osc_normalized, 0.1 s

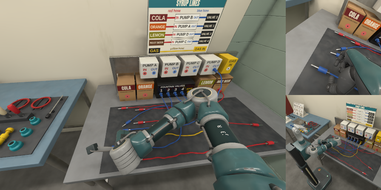R 365 84 52, 3 26 -97, 100 -10 0, 17, tips 17 25 106, 17 69 108, 6 44 74, -10 40 66, -21 39 59. Base. Head -6 41. Camera 136 -10 568, 75 -8 -66, -10 -99 0

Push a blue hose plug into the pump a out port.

[0.016, 0.024, -0.040, 0.002, 0.015, 0.007, 0.65, 0.000, 0.000, 0.000, 0.000, 0.000, 0.000, 0.000, 0.000, 0.000, 0.000, 0.000, 0.000, 0.000, 0.000, 0.000, 0.000, 0.000, 0.000, 0.000, 0.000]
